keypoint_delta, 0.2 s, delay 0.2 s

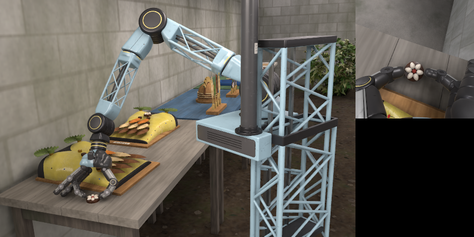R -340 586 1168, -9 84 -54, -99 -4 9, 45, tips 0 -36 158, 30 125 157, 0 33 160, -30 124 158. Base. Camera 1399, -1 25 97, 100 4 0

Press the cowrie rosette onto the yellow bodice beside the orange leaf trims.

R499501500483498502523501498t500502500i500500500m500493500r500501499 B500500500
